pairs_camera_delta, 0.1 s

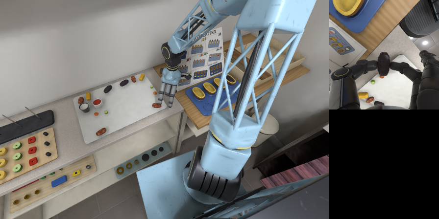R 39 -111 908, 0 57 82, -35 77 -53, 27, tips 0 -27 158, 30 101 173, 0 23 160, -30 101 173. Camera 761, 0 -57 -82

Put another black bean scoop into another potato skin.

position x=+42 y=-6 z=+4 rotation rx=+0.0 ry=+5.9 rz=+8.1 grip=-15 thumb thumb_x=+0 thumb_y=+2 thumb_z=-1 index index_x=+0 index_y=+0 index_z=+0 middle middle_x=+0 middle_y=-4 middle_z=-2 ring ring_x=+0 ring_y=+0 ring_z=+0
